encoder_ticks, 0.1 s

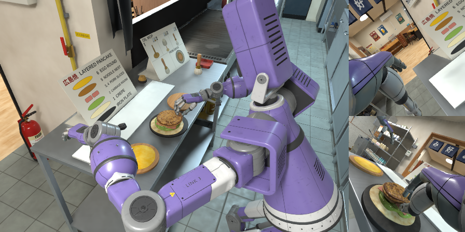R joints 54 68 -47 109 125 -17 -63, 507 -176 65, 37 44 -82, 52 63 57, 17, tips 15 31 125, 21 63 126, 4 63 126, -12 63 121. L joints 103 73 -73 107 50 -49 46, 602 336 190, 34 0 -94, -94 0 -34, 96, tips 15 12 123, 21 -106 124, 4 -106 125, -13 -107 122. Torso joints 424. Base. Camera -31 699 824, 44 -67 -60, -83 -56 2
2659,2827,1513,3292,3465,1853,1334,17,15,31,125,21,63,126,4,63,126,-12,63,121,3217,2883,1215,3266,2619,1494,2570,96,15,12,123,21,-106,124,4,-106,125,-13,-107,122,424,0,0,2048

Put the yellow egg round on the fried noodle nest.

2657,2829,1516,3294,3467,1852,1333,22,15,28,125,21,65,126,4,65,126,-12,65,121,3217,2883,1215,3267,2619,1494,2570,96,15,12,123,21,-106,124,4,-106,125,-13,-107,122,424,0,0,2048
